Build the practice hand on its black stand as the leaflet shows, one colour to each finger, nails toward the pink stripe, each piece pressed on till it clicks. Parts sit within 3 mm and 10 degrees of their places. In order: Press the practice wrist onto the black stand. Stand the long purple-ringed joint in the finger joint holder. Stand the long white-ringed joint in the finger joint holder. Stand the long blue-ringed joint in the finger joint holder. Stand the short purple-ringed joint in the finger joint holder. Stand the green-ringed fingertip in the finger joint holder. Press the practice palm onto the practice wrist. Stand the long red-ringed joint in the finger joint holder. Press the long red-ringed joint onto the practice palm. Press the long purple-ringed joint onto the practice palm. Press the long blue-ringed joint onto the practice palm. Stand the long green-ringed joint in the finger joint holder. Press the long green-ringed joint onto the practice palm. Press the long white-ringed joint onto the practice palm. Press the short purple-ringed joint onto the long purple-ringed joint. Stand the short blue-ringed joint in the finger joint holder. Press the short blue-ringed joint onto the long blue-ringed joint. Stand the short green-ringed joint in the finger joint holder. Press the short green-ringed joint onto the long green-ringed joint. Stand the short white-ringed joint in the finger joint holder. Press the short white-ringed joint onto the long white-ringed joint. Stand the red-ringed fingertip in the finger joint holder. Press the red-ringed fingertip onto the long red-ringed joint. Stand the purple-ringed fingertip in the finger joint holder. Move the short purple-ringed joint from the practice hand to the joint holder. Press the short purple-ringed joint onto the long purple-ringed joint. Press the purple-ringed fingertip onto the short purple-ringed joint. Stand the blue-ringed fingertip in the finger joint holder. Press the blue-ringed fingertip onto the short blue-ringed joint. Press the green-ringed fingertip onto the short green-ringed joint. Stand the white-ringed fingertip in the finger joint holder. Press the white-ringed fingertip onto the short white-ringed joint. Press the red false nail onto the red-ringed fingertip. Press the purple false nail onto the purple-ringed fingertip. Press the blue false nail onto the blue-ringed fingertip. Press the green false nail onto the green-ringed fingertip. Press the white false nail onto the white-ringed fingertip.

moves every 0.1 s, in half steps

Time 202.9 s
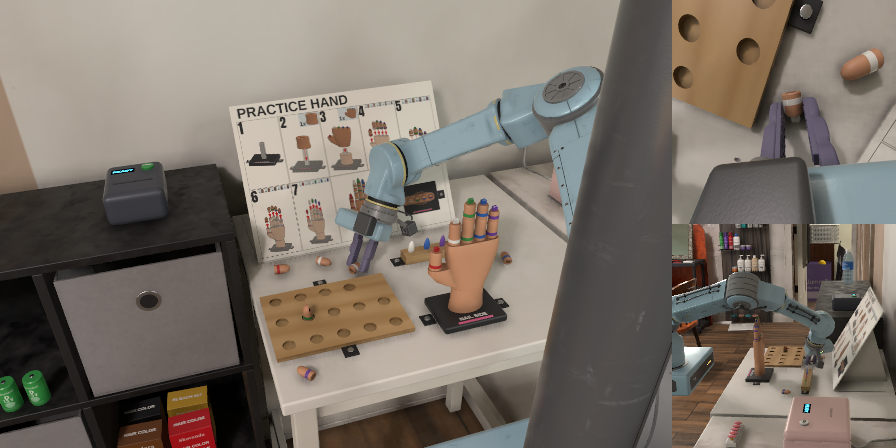C529 R507647461468587462425501566016e584565439

hold
hold
hold
R500494500
R499484498500502500490e503494498
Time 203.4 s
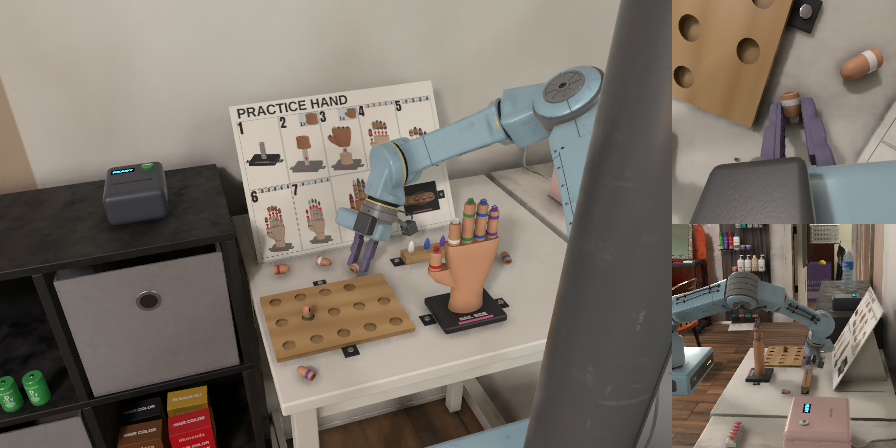C529 R507646461468587462425501566016e584564439

R493464490500504493500e493472490
R487440477500508478500e470438479
R477436458503514460500e429410468
R467454438505522442500e387406459
